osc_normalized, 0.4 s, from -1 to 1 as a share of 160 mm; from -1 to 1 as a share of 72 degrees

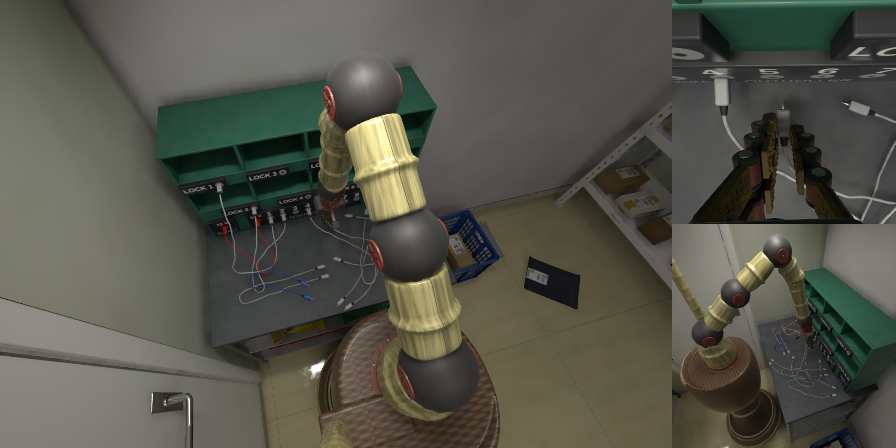R 602 59 888, 24 1 -97, 3 -100 0, 12. Base. Camera 44 176 1824, 48 -13 -87, -26 -97 0

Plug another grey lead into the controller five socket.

[0.048, 0.063, 0.001, 0.001, 0.023, -0.021, 1.00, 0.000, 0.000, 0.000]
